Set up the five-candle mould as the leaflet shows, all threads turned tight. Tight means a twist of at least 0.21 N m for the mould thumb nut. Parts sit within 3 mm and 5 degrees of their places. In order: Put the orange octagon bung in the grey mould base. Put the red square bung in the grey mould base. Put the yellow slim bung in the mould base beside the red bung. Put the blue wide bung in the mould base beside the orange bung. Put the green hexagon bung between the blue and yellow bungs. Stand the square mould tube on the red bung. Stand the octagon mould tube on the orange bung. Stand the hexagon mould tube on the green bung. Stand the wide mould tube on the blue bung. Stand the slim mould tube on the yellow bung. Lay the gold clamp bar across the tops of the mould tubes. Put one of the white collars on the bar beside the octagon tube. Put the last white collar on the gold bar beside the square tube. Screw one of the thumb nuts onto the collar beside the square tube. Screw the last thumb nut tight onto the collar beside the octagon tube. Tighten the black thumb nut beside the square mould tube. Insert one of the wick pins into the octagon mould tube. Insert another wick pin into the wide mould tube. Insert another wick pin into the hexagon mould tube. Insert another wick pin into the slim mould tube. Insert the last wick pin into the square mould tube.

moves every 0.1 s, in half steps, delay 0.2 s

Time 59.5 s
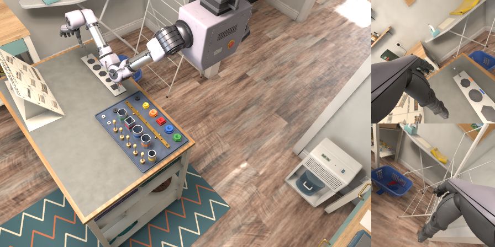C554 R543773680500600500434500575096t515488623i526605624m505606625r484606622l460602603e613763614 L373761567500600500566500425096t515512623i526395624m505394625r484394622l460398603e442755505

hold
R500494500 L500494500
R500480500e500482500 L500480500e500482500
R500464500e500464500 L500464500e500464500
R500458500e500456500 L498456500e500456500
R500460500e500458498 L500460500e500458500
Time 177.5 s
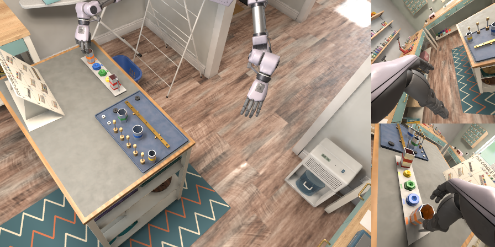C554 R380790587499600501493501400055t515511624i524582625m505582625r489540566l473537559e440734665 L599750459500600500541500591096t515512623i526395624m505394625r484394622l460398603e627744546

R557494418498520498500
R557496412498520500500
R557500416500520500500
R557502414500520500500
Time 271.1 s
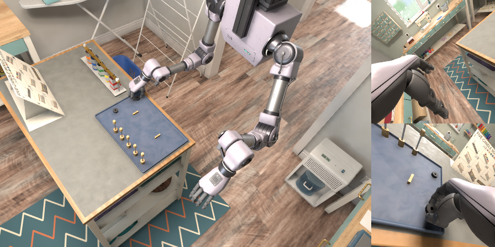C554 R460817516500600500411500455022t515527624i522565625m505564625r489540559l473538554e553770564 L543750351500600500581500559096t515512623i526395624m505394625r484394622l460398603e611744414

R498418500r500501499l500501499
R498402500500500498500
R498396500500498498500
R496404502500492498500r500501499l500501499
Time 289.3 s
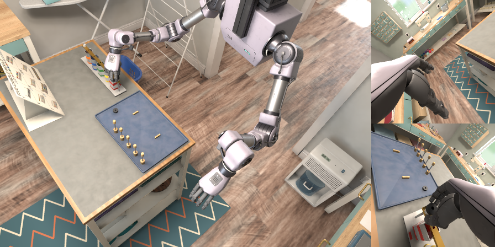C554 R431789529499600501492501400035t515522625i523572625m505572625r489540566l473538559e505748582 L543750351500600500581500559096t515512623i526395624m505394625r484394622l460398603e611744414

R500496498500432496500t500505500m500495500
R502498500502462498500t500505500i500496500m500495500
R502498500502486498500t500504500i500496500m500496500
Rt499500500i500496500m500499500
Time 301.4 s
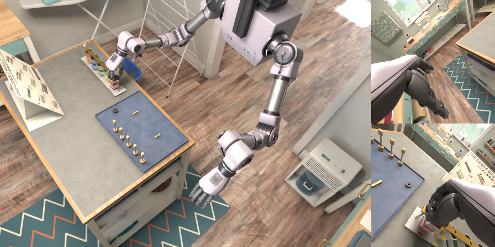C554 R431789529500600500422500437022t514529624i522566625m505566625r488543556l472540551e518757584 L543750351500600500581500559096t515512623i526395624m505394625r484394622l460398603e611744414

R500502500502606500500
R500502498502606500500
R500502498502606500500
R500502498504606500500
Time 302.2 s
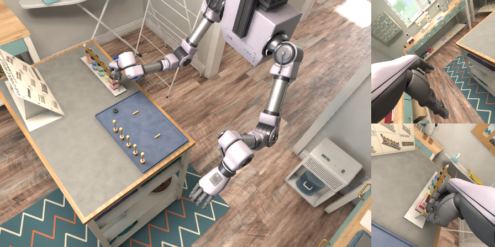C554 R431790528500600499439500580022t514528624i522566625m505565625r488543556l472540551e521759545 L543750351500600500581500559096t515512623i526395624m505394625r484394622l460398603e611744414

R500500500500566498500t501500500i500501500m500501500
R500500500500536500500t500499500
R500500500500504500500i500501500m500501500
R500502500500474498500i500501500
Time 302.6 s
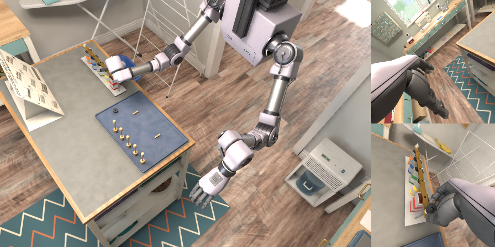C554 R431789528500600500494500600025t514527625i522567625m505567625r488543556l472540551e509748535 L543750351500600500581500559096t515512623i526395624m505394625r484394622l460398603e611744414

R500502498500450500500t501498500i500503500m500503500
R502500500500428500500t501496500i500504500m500504500
R502500500500408500500i500502500
R502500502500398502500m500502500r500499502l500499502
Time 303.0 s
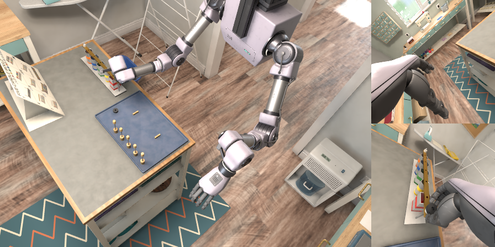C554 R431790528500600500469500595029t514525624i523570625m505569625r488543556l472540551e512750536 L543750351500600500581500559096t515512623i526395624m505394625r484394622l460398603e611744414

R502500502500398502500r500499505l500499504
R502500502500400500500r500499505l500499504
R500500500500398500500i500501500r500499506l500499505
R500500500498396500500r500499505l500499504
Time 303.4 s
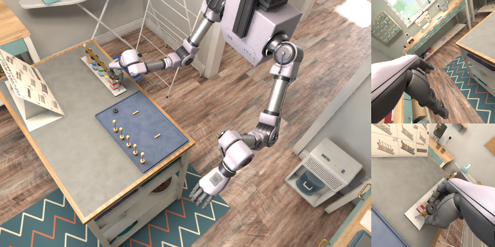C554 R431790528500600500412500548034t515522624i523571625m505572625r488542559l473539553e524761549 L543750351500600500581500559096t515512623i526395624m505394625r484394622l460398603e611744414

R500498500498398500500r500499504l500499504
R500498502498400500500r500499502
R500500502498400500500
R500500502498398498500
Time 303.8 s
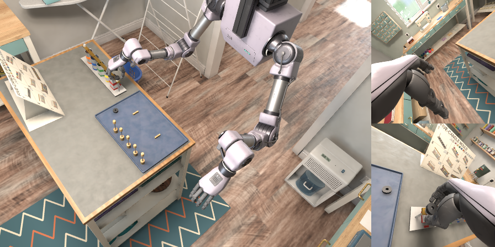C554 R431790528500600501404500472034t515522624i523572625m505572625r489540565l473538559e525763569 L543750351500600500581500559096t515512623i526395624m505394625r484394622l460398603e611744414

R498498502498400498500
R498498502498398498500
R498498502498398498500
R498498500498400498500
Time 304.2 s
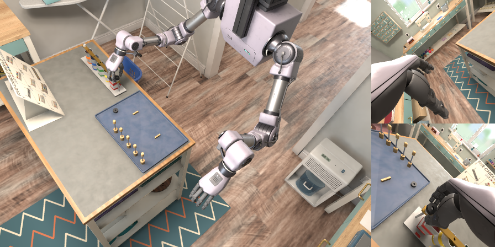C554 R432790529499600501460501408034t515522624i523572625m505572625r489540566l473538559e512752585 L543750351500600500581500559096t515512623i526395624m505394625r484394622l460398603e611744414

R498498500498400496500t500502500i500499500m500498500
R498496500500416496500t500505500i500496500m500495500
R500496498500436498500t500505500m500495500
R502498500500464498500t500505500i500496500m500495500
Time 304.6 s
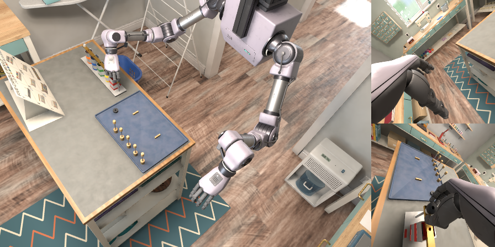C554 R431790529499600500524500403033t515523624i523571625m505570625r489540566l473538559e501746577 L543750351500600500581500559096t515512623i526395624m505394625r484394622l460398603e611744414

Rt500504500i500496500m500499500
Rt500500499i500496500
Rt500504499i500499500m500496499
R500500500500504500500t501510498i500498499m500493498r500500498l500500498
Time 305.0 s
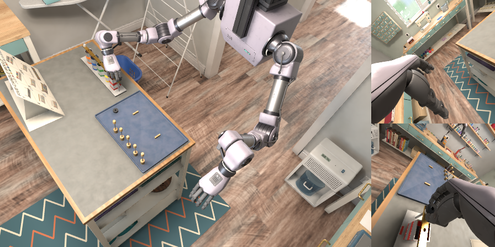C554 R431790529500600500545500411025t515527625i522567625m505567626r489540566l473538559e495741569 L543750351500600500581500559096t515512623i526395624m505394625r484394622l460398603e611744414

R500500500500524500500t501512498i500497499r500500497
R500500500500550500500i500496499m500494498r500500497l500500497
R500502500500574500500r500500497
R502502500500590500500t501511497i500495499m500493497r500500497l500500498
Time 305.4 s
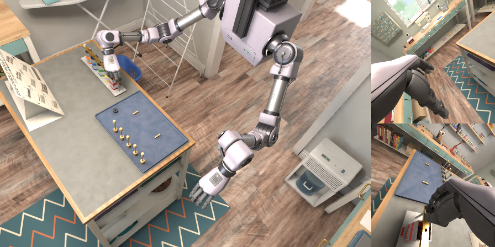C554 R431790529500600500527500404023t515528625i522566625m505566626r489540563l473538557e498744574 L543750351500600500581500559096t515512623i526395624m505394625r484394622l460398603e611744414

R502500500500596500500t501513497m500492497r500500497l500500498
R502502500500600500500t501514496i500494499m500491497r500501497l500500498
R500502500500598502500t502514496r500501497l500501498
R502502498500600502500l500501498
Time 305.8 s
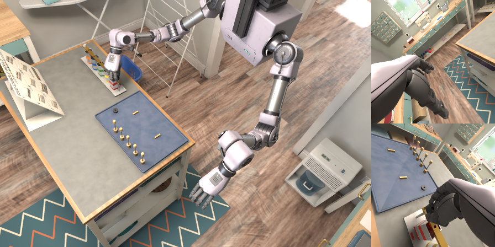C554 R431790529501600501467501406023t514529624i522566625m505567626r489540560l473538555e508750584 L543750351500600500581500559096t515512623i526395624m505394625r484394622l460398603e611744414

R500502498500598502500r500501498l500501498
R500502498500598502500
R500502500502600500500
R500502500502602500500r500501499l500501499
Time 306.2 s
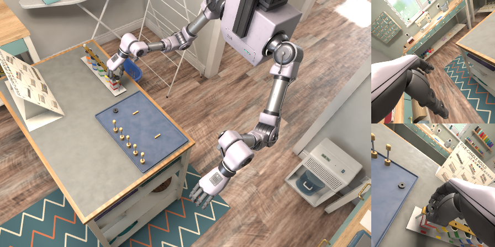C554 R431790528500600500412500453023t514529624i522566625m505566626r488542557l473539552e521759580 L543750351500600500581500559096t515512623i526395624m505394625r484394622l460398603e611744414

R500502498502598500500
R500502498502598500500
R500502500502600498500
R500502500502600498500
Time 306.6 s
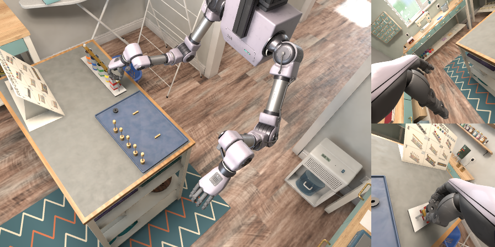C554 R431790528500600499403500525023t515529624i522566625m505566626r488543556l472540551e526763560 L543750351500600500581500559096t515512623i526395624m505394625r484394622l460398603e611744414

R500502498504600498500
R500500498504596498500
R500500500502580500500
R500500500500564500500
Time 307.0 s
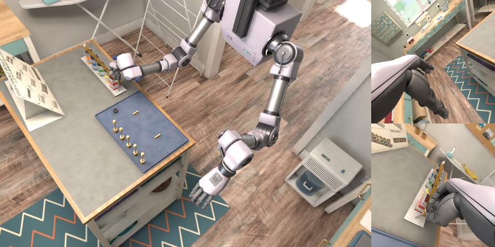C554 R431790528500600500447500585022t515528624i522566625m505566626r488543556l472540551e519757543 L543750351500600500581500559096t515512623i526395624m505394625r484394622l460398603e611744414

R500500500500536498500
hold
R502500500500502500500
hold
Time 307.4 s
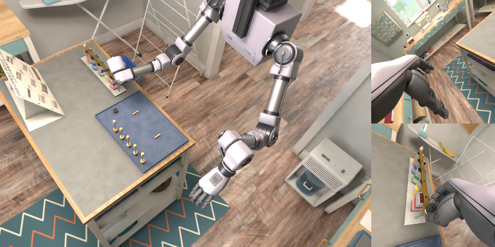C554 R431790528500600500483500599023t514528624i522566625m505566626r488543556l472540551e510749535 L543750351500600500581500559096t515512623i526395624m505394625r484394622l460398603e611744414

hold
R500500500t502510497i500495498m500493497
R500498500t501504499i500498499m500498499
Rt500499500i500501500m500501500
hold
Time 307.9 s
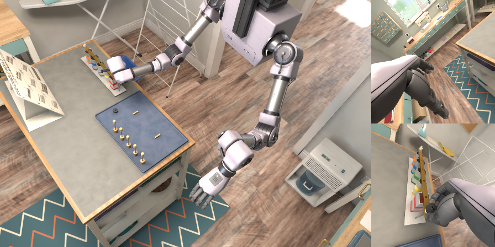C554 R431790528500600500483500599023t515528624i522566625m505566626r488543556l472540551e510749535 L543750351500600500581500559096t515512623i526395624m505394625r484394622l460398603e611744414

Ri500501500m500501500
Rt500499500i500501500
Rt500497500i500503500m500503500
Rt500493500i501506500m500506500r500499503l500499502
Rt500494500i500505500r500499505l500499504
Rt500497500m500503499r500499506l500499504
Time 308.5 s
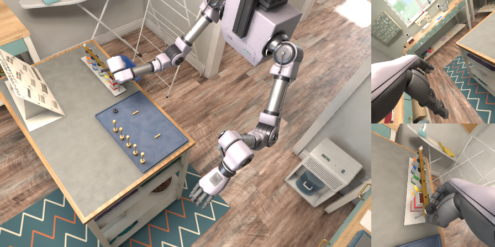C554 R431789528500600500483500599030t515525624i523570625m505570626r488543556l472540551e510749535 L543750351500600500581500559096t515512623i526395624m505394625r484394622l460398603e611744414

R500500498m500500499r500499506l500499505
R502500498r500499505l500499504
Rl500499503
hold
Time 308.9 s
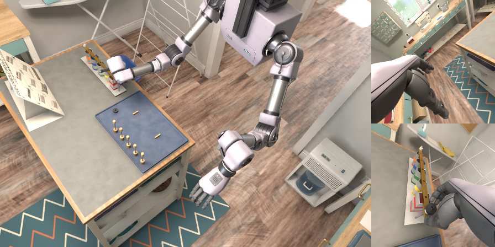C554 R431789528500600500483500599038t515520624i523574625m505574625r489541563l473538557e510749535 L543750351500600500581500559096t515512623i526395624m505394625r484394622l460398603e611744414

Rl500500501
Rr500500501
R500486500500494500500
R500462498500486500500
R500458492500478500500t500499500i500501500m500501500
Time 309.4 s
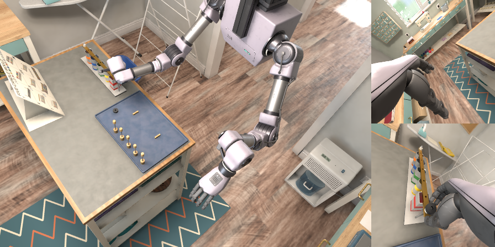C554 R431789528500600500483500598038t515520624i523574625m505573625r489540566l473538559e510749535 L543750351500600500581500559096t515512623i526395624m505394625r484394622l460398603e611744414

R499476482500470500500
R501492476500464500500
R501498474500462500500
R499500474500462500500
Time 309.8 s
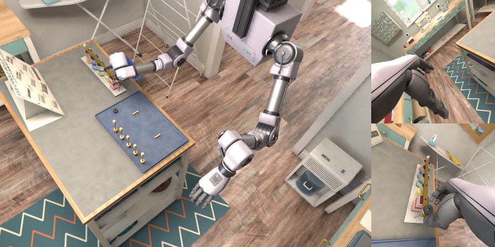C554 R431782525500600500461500592040t515520624i523575625m505574625r489541566l473538559e514751535 L543750351500600500581500559096t515512623i526395624m505394625r484394622l460398603e611744414

R501500474500464500500
R501500474500464500500
R501500474500462500500
R501500474500464500500
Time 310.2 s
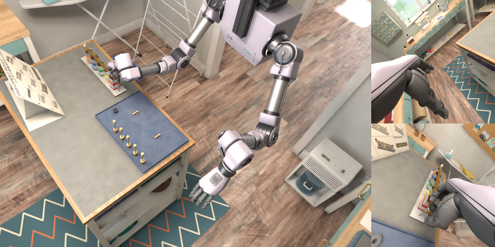C554 R431782519500600500439500579040t515519624i523575625m505574625r489541566l473538559e517753535 L543750351500600500581500559096t515512623i526395624m505394625r484394622l460398603e611744414

R501500472498464500500
R499500472498464500500
R499502474500462502500
R499500474500462502500
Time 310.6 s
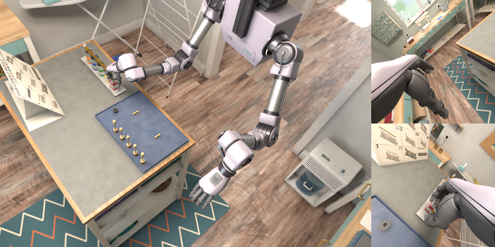C554 R431782513501600500419500559040t515519624i523575625m505574625r489541566l473538559e521756534 L543750351500600500581500559096t515512623i526395624m505394625r484394622l460398603e611744414

R501500474500464500500
R501500474498464500500
R501500474498462500500
R501500474500462500500
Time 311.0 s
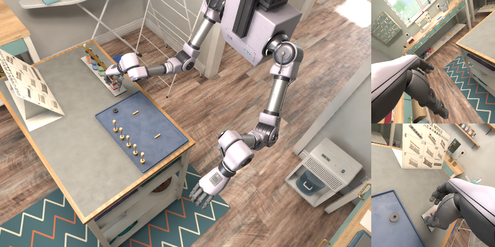C554 R431782508500600501406500533040t515519624i523575625m505574625r489541566l473538559e524757535 L543750351500600500581500559096t515512623i526395624m505394625r484394622l460398603e611744414

R501500474500464500500
R501500474500464500500
R499500474500464500500
R499500474498462500500
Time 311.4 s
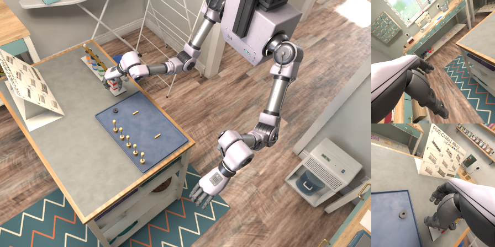C554 R432782502500600501400500506040t515519624i523575625m505574625r489541566l473538559e525758536 L543750351500600500581500559096t515512623i526395624m505394625r484394622l460398603e611744414

R501500474498464500500
R501504474500464500500
R501510472500462500500
R499530478498468500500
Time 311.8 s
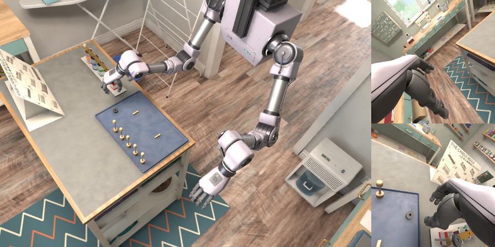C554 R432782496500600500403500477040t515519624i523575625m505574625r489541566l473538559e525758536 L543750351500600500581500559096t515512623i526395624m505394625r484394622l460398603e611744414

R499560484498476500500
R502584490500486500500
R502594496
R502582500
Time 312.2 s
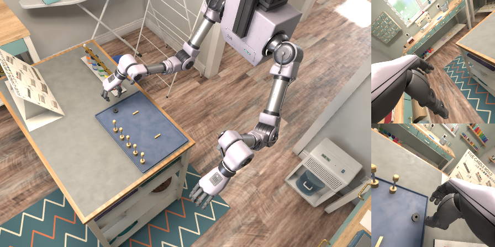C554 R432792491500600500410500457040t515519624i523575625m505574625r489541566l473538559e524758538 L543750351500600500581500559096t515512623i526395624m505394625r484394622l460398603e611744414

R500560500
R500536500
R500520500
R500510500
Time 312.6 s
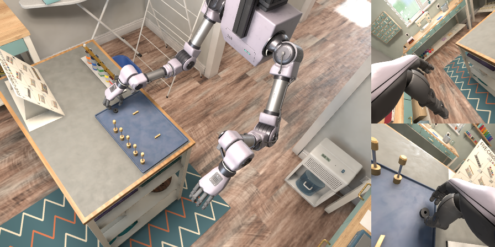C554 R432808491500600500410500456040t515519624i523575625m505574625r489541566l473538559e525759539 L543750351500600500581500559096t515512623i526395624m505394625r484394622l460398603e611744414

hold
R500500500
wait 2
R500516500
R500532500500498498500
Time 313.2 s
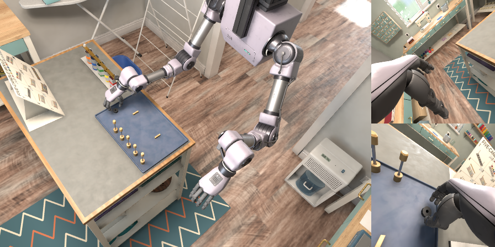C554 R432810491500600500410500456040t515519624i523575625m505574625r489541566l473538559e525759539 L543750351500600500581500559096t515512623i526395624m505394625r484394622l460398603e611744414

R500534502
R498526502
R500516500
hold
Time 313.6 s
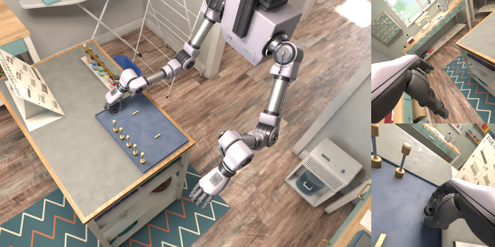C554 R432815491501600500411501455040t515519624i523575625m505574625r489541566l473538559e525759539 L543750351500600500581500559096t515512623i526395624m505394625r484394622l460398603e611744414

hold
Rt500502500i500498500m500499500
Rt500506500i500495500m500495500
hold
Rt500505500i500495500m500495500
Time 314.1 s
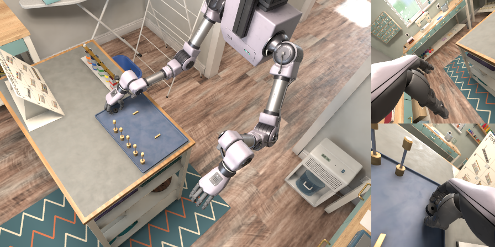C554 R432817491501600500411501455038t515520624i523574625m505574625r489541566l473538559e524759539 L543750351500600500581500559096t515512623i526395624m505394625r484394622l460398603e611744414

Rt500504500i500495500m500495500
Rt500504500i500495500m500495500
Rt501500500i500495500m500495500
Rt501505498i500498499m500499499
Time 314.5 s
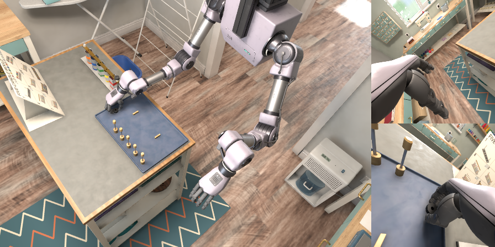C554 R432817491501600500411501455027t515526625i522568625m505568625r489541566l473538559e524759539 L543750351500600500581500559096t515512623i526395624m505394625r484394622l460398603e611744414

Rt501515496i500495498m500496498r500500497l500500498
Rt502523493i499492497m500493496
Ri499490497m500491496r500500497l500500497
Rt501513496i499493498m500493497r500500497
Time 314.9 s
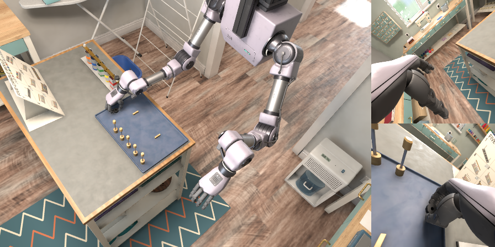C554 R432817491501600500411501455024t515527624i522566625m505566625r489541565l473538559e524759539 L543750351500600500581500559096t515512623i526395624m505394625r484394622l460398603e611744414

Rt501513497m500493498l500500498
Rr500500497l500500498
Rr500500497l500500498
R500496500
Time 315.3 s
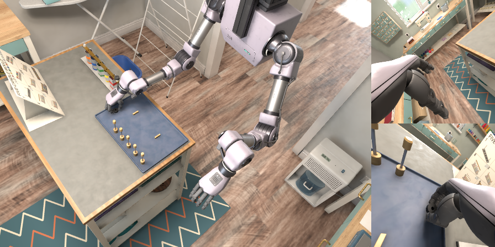C554 R432817491501600500411501455023t515528624i522566625m505566625r489541561l473538556e524759539 L543750351500600500581500559096t515512623i526395624m505394625r484394622l460398603e611744414

R500474500t502514496r500501497l500501498
R498446500
R498420500
R500404500r500501499l500501498
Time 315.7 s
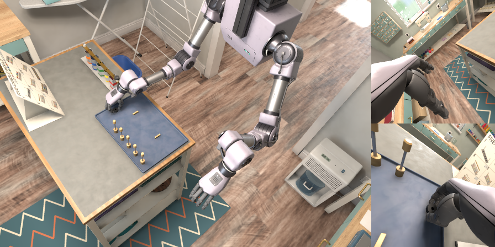C554 R432815491501600500411501455023t514528624i522566625m505566625r488541558l473538554e525759539 L543750351500600500581500559096t515512623i526395624m505394625r484394622l460398603e611744414

R500402502500498500500t502516495m500492497
R498404506500494500500t502518495i499492498m500491497r500501499l500501499
R495424520500484500500t502520493i499490497m500490496
R491448534500472500500t502519494
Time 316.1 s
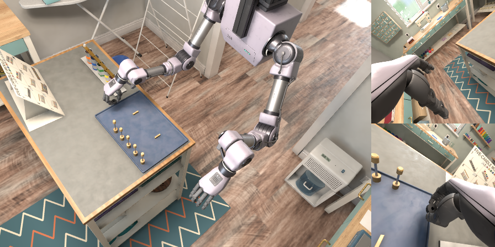C554 R432795491500600500411500454023t515529624i522566625m505566625r488542556l472539551e524759539 L543750351500600500581500559096t515512623i526395624m505394625r484394622l460398603e611744414

R491472540500466498500
R491488540500466498500
R491496542500464500500t502513497i500494499m500493498
R491498542500464500500
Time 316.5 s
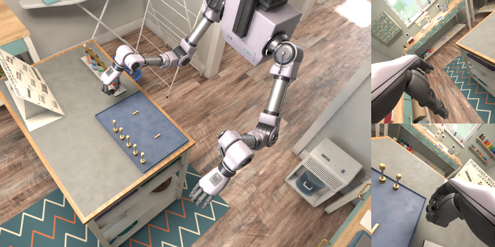C554 R430783498500600500421500439022t515529624i522566625m505566625r488543555l472540551e518758546 L543750351500600500581500559096t515512623i526395624m505394625r484394622l460398603e611744414

R491498540500464498500t502514496i499493498m500493497
R491500540500466498500t502516495i499491498m500491497
R491500542498466500500t501514496i499492498m500493497
R491500542498466500500t501516495m500492497
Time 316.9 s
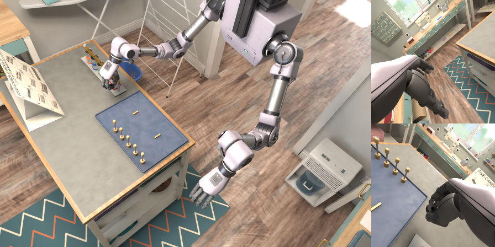C554 R428782507500600500441500420023t515529624i522566625m505567625r488543555l472540551e512756559 L543750351500600500581500559096t515512623i526395624m505394625r484394622l460398603e611744414

R491500540500466500500t502519494i499491497m500491496
R491500540500464500500i499490497m500490496
R491500540500464498500
R489500542500466498500t502517495i499492498m500492497
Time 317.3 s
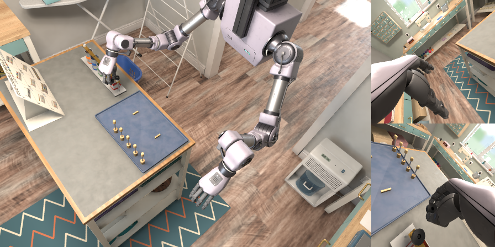C554 R427782516500600500464500407022t515529624i522566625m505566625r488543555l472540551e505751570 L543750351500600500581500559096t515512623i526395624m505394625r484394622l460398603e611744414

R491500540500466500500t502520494i499491498m500491497
R491500542500464500500i499491497
R491500540500464500500t502516495i499492497m500492497
R491500542500466500500t502513496i500493498m500493497
